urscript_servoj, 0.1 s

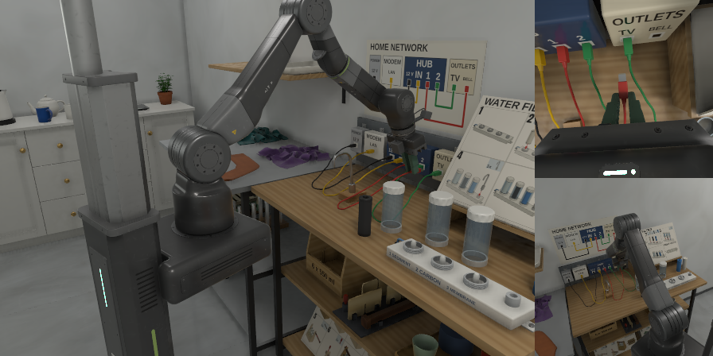R joints 14 52 72 -2 36 6, 681 -225 927, 33 -11 -94, -31 -95 0, 14. Torso joints 495. Base. Camera -503 -806 1344, 66 68 -33, 71 -71 -3
servoj([0.2415, 0.9068, 1.2598, -0.0415, 0.6243, 0.1047])
rq_move(223)
set_torso([0.495])
set_base([0.000, 0.000, 0.0000])

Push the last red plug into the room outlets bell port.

servoj([0.2882, 0.9023, 1.2074, -0.0086, 0.6810, 0.0257])
rq_move(255)
set_base([0.000, 0.000, -0.0001])
